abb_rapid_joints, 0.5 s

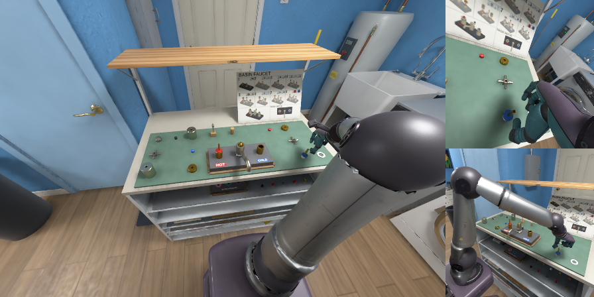R joints 54 17 7 100 28 32 -36, 456 -332 80, 6 11 -99, 87 -49 0, 26, tips 16 18 106, 16 76 107, 6 43 74, -10 40 66, -21 39 60. Torso joints 553. Base. Head -7 46. Camera 21 142 580, 69 -9 -72, -13 -99 0
MoveAbsJ [54.4,17.4,7.3,99.6,28.0,32.2,-36.1], vmax, fine, tool0;
g_MoveTo 26.1;
Set_thumb [16.4,18.4,106.4];
Set_index [16.3,75.6,107.3];
Set_middle [6.1,43.3,74.0];
Set_ring [-9.7,40.1,65.9];
Set_little [-21.1,38.8,59.8];
Set_torso [553.0];
Set_base [0.0,0.0,0.0];
Set_head [-7.5,45.8];

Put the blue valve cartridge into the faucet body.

MoveAbsJ [55.6,19.9,9.2,103.0,31.0,26.7,-40.2], vmax, fine, tool0;
g_MoveTo 26.5;
Set_thumb [15.9,17.7,107.0];
Set_index [16.2,76.2,107.3];
Set_middle [6.1,43.3,73.6];
Set_ring [-9.7,40.1,65.2];
Set_little [-21.3,39.3,59.5];
Set_base [0.1,-0.1,0.0];
